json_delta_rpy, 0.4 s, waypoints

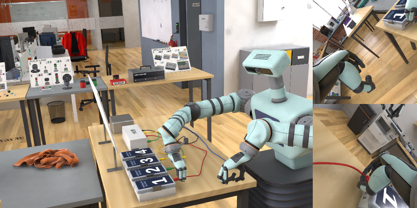R 587 87 31, 0 0 -100, 0 100 0, 0, tips 15 31 90, 16 43 91, 5 37 60. L 499 334 132, 0 0 -100, -100 0 0, 14, tips 14 -21 90, 14 -58 92, 5 -36 63. Base. Camera 980 1187 696, -26 -92 -28, -96 28 -5

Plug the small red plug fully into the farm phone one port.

{"right": {"position": {"x": 7.4, "y": -2.3, "z": 0.2}, "rotation": {"roll": 0.0, "pitch": 0.1, "yaw": -0.1}, "thumb": {"thumb_x": 0.6, "thumb_y": 8.4, "thumb_z": -3.3}, "index": {"index_x": 1.9, "index_y": -7.6, "index_z": -4.2}, "middle": {"middle_x": 0.0, "middle_y": 0.0, "middle_z": -3.2}}, "left": {"position": {"x": 0.4, "y": -0.1, "z": -0.3}, "rotation": {"roll": 0.1, "pitch": 0.1, "yaw": 0.0}, "thumb": {"thumb_x": 0.1, "thumb_y": 0.4, "thumb_z": 0.9}, "index": {"index_x": 0.0, "index_y": -0.1, "index_z": -0.1}, "middle": {"middle_x": 0.0, "middle_y": 0.0, "middle_z": 0.1}}}
